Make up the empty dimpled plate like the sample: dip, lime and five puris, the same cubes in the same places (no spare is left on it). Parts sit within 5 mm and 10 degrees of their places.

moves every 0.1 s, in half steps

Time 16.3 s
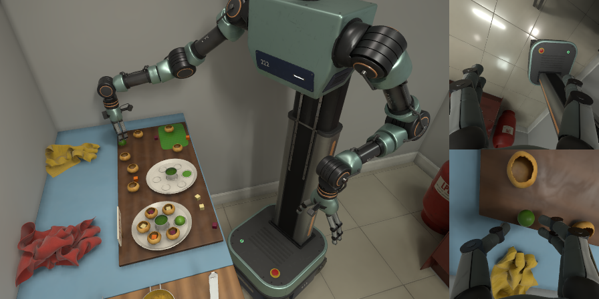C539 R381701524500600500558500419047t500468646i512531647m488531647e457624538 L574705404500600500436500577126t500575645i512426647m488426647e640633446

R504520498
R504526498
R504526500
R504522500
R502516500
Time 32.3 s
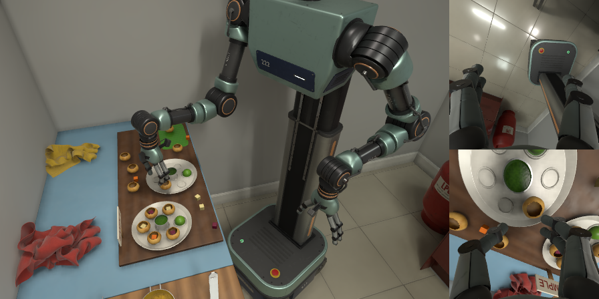C539 R432696452500600500576500435054t500464646i512535647m488535647e495647503 L575705404500600500436500577126t500575645i512426647m488426647e640634446

R397494496500498500500
R397506496
R417518497498498502500
R450524498498496502500
R480522500
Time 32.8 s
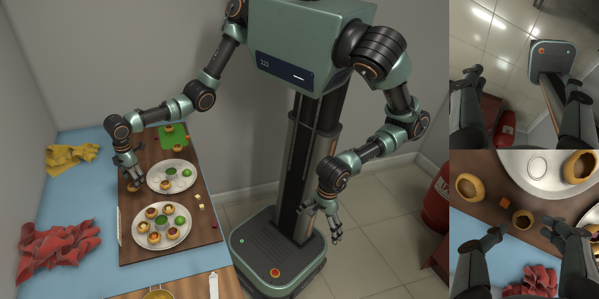C539 R412700451500600500577500437054t500464646i512535647m488535647e476638498 L574705404500600500436500577126t500575645i512426647m488426647e640633446

hold
hold
R502498502
hold
R502506502
R502516502
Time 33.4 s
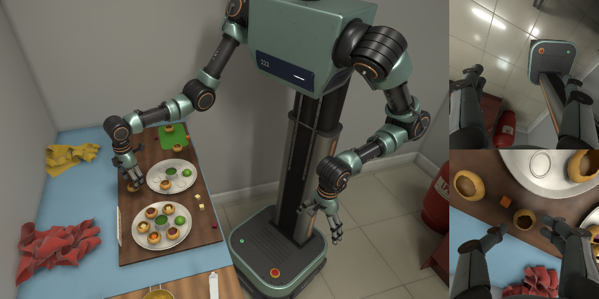C539 R411701451500600500577500437054t500464646i512535647m488535647e475638498 L574705404500600500436500577126t500575645i512426647m488426647e640633446

R502526502
R500528500
R500522500
hold
hold
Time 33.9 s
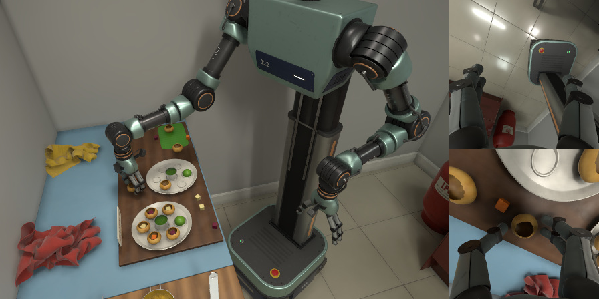C539 R411707451500600500577500437054t500464646i512535647m488535647e475637497 L574705404500600500436500577126t500575645i512426647m488426647e640633446

hold
R502498502
Rt500509500i500491500m500491500
Rt500513500i500488500m500488500
Ri500488500m500488500
Rt500504499i500496499m500497499
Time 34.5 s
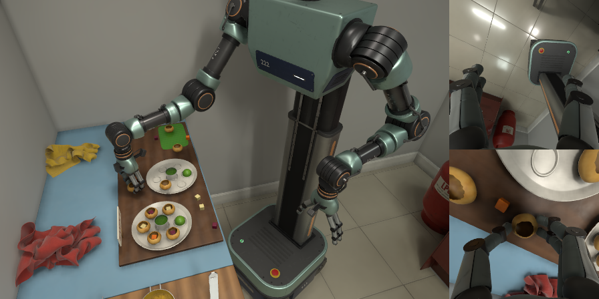C539 R411707451500600500577500437038t500472646i512527647m488527647e475637497 L574705404500600500436500577126t500575645i512426647m488426647e640633446

Rt500504498m500498499
hold
R502490502t500507498i500495499m500495499
R502474502i500494499
R509460507500502500500
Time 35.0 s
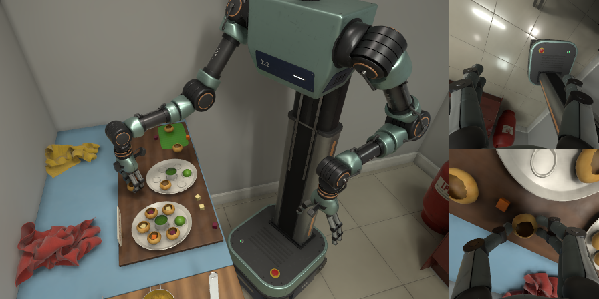C539 R411705451500600500577500437037t500473645i512527647m488527647e475637498 L574705404500600500436500577126t500575645i512426647m488426647e640633446

R522450518
R541452535
R562466551500502500500
R579482564
R586492567
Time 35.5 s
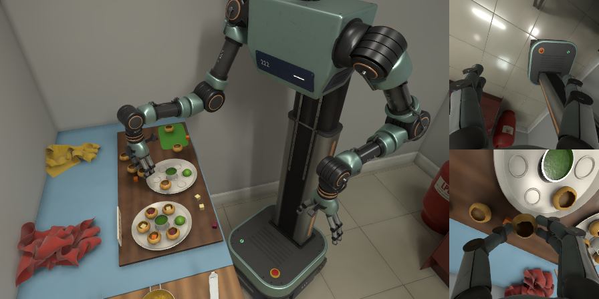C539 R423695461499600500576500435037t500473645i512527647m488527647e486646510 L574705404500600500436500577126t500575645i512426647m488426647e640633446

R584498569502502498500
R582500566
R582506566500502498500
R573514560
R556526546500502500500
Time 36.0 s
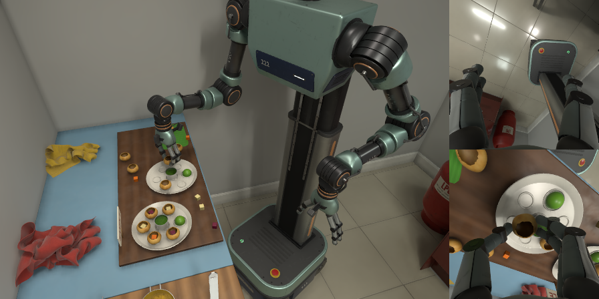C539 R445696478500600500575500434036t500473645i512527647m488526647e502650531 L574705404500600500436500577126t500575645i512426647m488426647e640634446

R534536527
R515540511
R504536504
R500522500500502500500
hold
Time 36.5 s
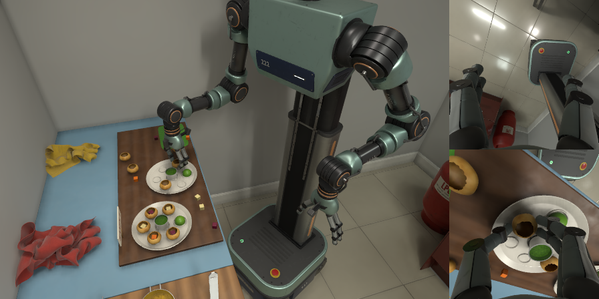C539 R449705482500600500575500433036t500473645i512527647m488526647e508650535 L574705404500600500436500577126t500575645i512426647m488426647e640634446

hold
hold
R500500500
Rt500504499i500497499m500496499
R500498500t500501500i500499500m500499500
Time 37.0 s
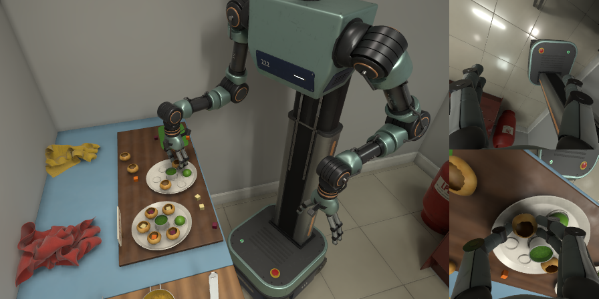C539 R449706482500600500574500433037t500473645i512527647m488526647e508650535 L574705404500600500436500577126t500575645i512426647m488426647e640634446

R500496500t500499500i500501500m500501500
R500494500t500498500i500502500m500502500
R500492500t500497500i500504500m500504500
R502482500t500496500i500505500m500505500
R498470502500502500500t500493500i500507500m500507500
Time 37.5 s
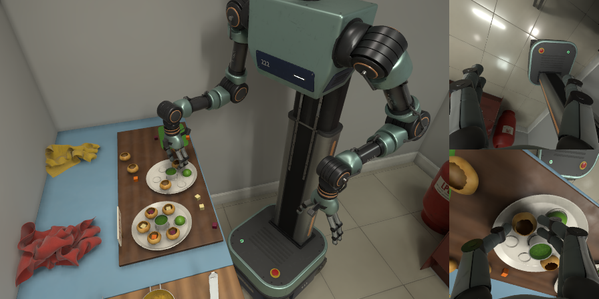C539 R449704481500600500574500433044t500470646i512530647m488530647e508650535 L574705404500600500436500577126t500575645i512426647m488426647e640634446

R484462505500510500500
R465460509500520500500
R439468517500530500500
R416478523500536498500t500499500
R404490524500536498500
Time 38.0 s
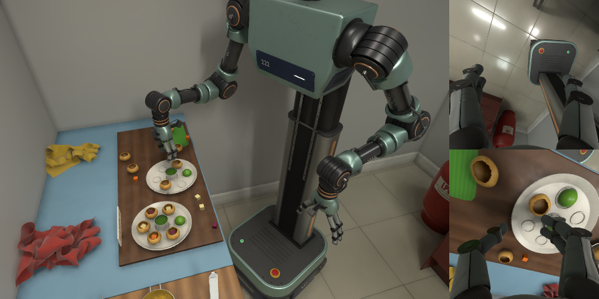C539 R437695485500600500559500420054t500464646i512535647m488535647e494647539 L575705404500600500436500577126t500575645i512426647m488426647e640634446

R400496524500536500500
R400498526500538502500
R404498526500536502500
R404498526500536500500
R404500526500538500500
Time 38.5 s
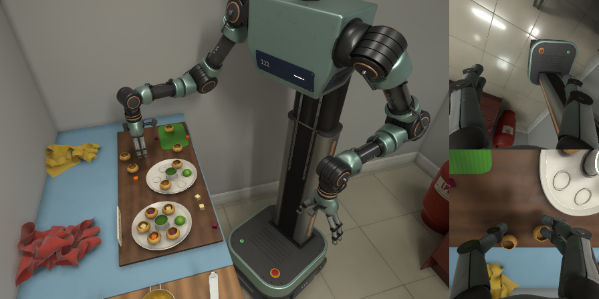C539 R410695491501600500529500404055t500464646i512535647m488535647e475639537 L574705404500600500436500577126t500575645i512426647m488426647e640633446

R410508523500536502500
R419516521500536502500
R445522515500532502500
R473522508500526502500
R494514502500514502500
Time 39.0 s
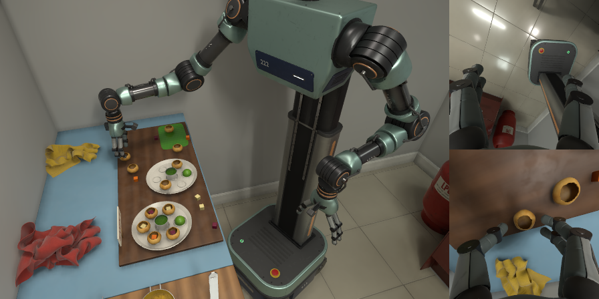C539 R392700496501600500499500400055t500464646i512535647m488535647e464633529 L574705404500600500436500577126t500575645i512426647m488426647e640633446

hold
hold
hold
R502510500
R502522500
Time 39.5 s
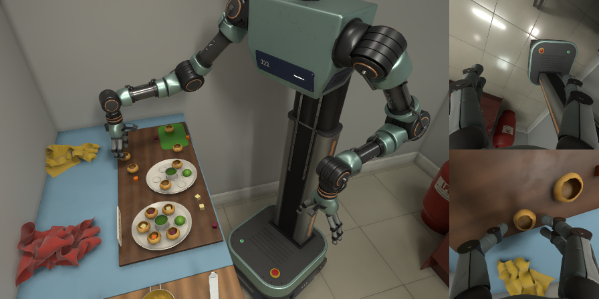C539 R392702496500600500497500400055t500464646i512535647m488535647e464633528 L574705404500600500436500577126t500575645i512426647m488426647e640634446

R502528500
R502526500
hold
R502502500
hold
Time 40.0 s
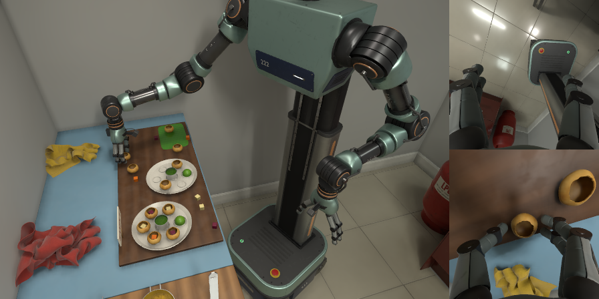C539 R392707495500600500497500400055t500464646i512535647m488535647e464633526 L574705404500600500436500577126t500575645i512426647m488426647e640633446

hold
Rt500504500i500496500m500496500
Rt500512500i500488500m500488500
Rt500512500i500488500m500488500
Rt500502499i500498499m500498499
Rt500504499i500498499m500497499
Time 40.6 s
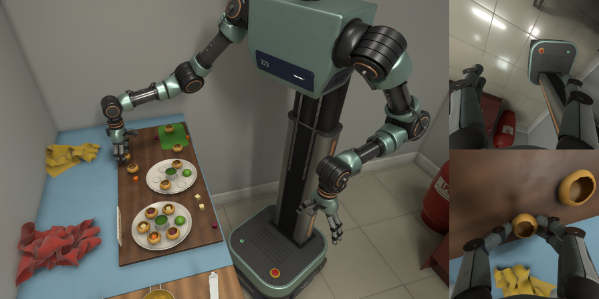C539 R392707495500600500497500400039t500471646i512527647m488528647e464633526 L574705404500600500436500577126t500575645i512426647m488426647e640633446

R502498502
R502496502t500505499i500497499m500496499
R502482502500502500500i500497499
R504466498t500503499
R515452489i500498500
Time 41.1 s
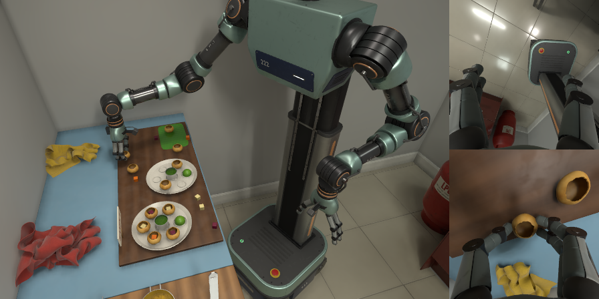C539 R392704495500600500496500400038t500473645i512526646m488527646e464633527 L574705404500600500436500577126t500575645i512426647m488426647e640633446

R532450475500502500500
R555458455m500497500
R575474440500502500500
R583488433m500496500
R585494431
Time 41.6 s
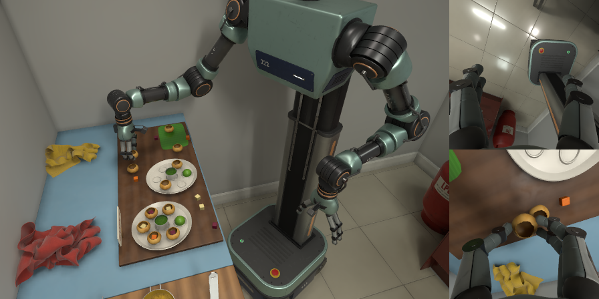C539 R407695483499600500495500400038t500472645i512526646m488527647e473640527 L574705404500600500436500577126t500575645i512426647m488426647e640634446

R585498431500502498500
R583502433m500497499
R581510435500502500500
R570516444
R549530462
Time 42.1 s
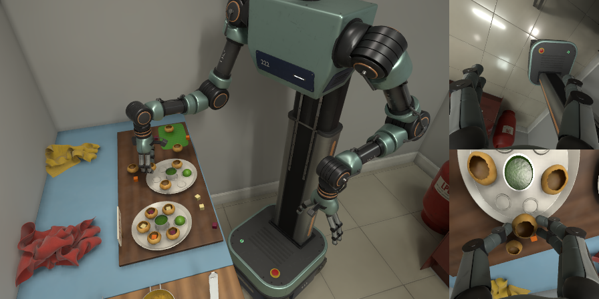C539 R428697466500600500494500400038t500472645i512526646m488527647e489647516 L574705404500600500436500577126t500575645i512426647m488426647e640634446

R526540480500502500500
R508538495
R502530502
R500516502
hold
